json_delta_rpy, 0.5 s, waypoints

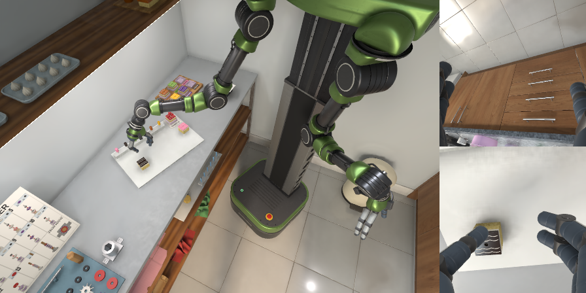R 598 -457 92, 0 0 -100, -100 -2 0, 55, tips 0 -36 145, 12 36 146, -12 35 147. L 175 521 214, 21 37 -90, -97 16 -16, 126, tips 0 75 145, 12 -74 147, -12 -74 147. Base. Camera 773 397 1119, -37 -46 -81, -75 66 -3

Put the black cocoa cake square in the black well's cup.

{"right": {"position": {"x": 46.1, "y": 44.8, "z": -19.0}, "rotation": {"roll": 0.4, "pitch": -0.2, "yaw": -0.7}, "grip": 0.44, "thumb": {"thumb_x": 0.0, "thumb_y": 0.6, "thumb_z": 0.1}, "index": {"index_x": 0.0, "index_y": 0.4, "index_z": 0.0}, "middle": {"middle_x": 0.0, "middle_y": -0.3, "middle_z": 0.1}}, "left": {"position": {"x": -0.1, "y": 0.0, "z": 0.0}}, "base": {"forward": 0.0, "left": 0.1, "turn_left": 0.0}}
